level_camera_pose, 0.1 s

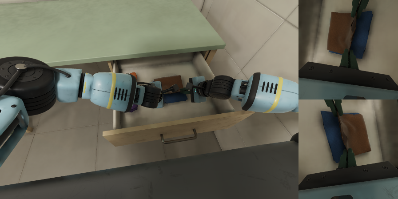R 176 516 374, -43 76 49, -11 -58 81, 3. L 60 514 353, 28 77 57, 12 56 -82, 3. Base. Head -8 58. Camera 1181, 0 85 53, 100 0 0
R544629344457576549489442581003 L515629338528577557512556418003 B500500500 E500500

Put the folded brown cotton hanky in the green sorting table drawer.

R544630343458577547488443582000 L515630338529577556512555418002
